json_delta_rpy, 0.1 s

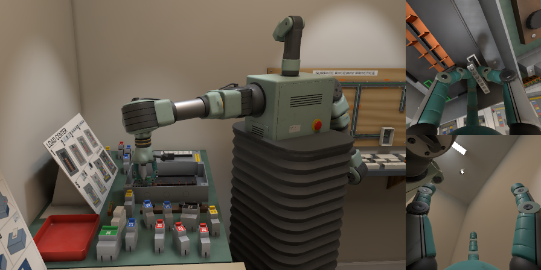R 206 -202 345, -1 15 99, 90 -43 7, 142, tips 0 -82 147, 71 41 147, -71 41 147. L 226 492 46, -7 -1 -100, -91 41 6, 6, tips 0 16 146, 6 -6 143, -6 -7 143. Base. Camera -942 892 604, 84 -46 -29, -48 -88 1

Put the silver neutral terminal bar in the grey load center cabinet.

{"right": {"position": {"x": -0.4, "y": -0.2, "z": 0.0}}, "left": {"position": {"x": -0.5, "y": 0.0, "z": -0.1}, "grip": 0.00}}
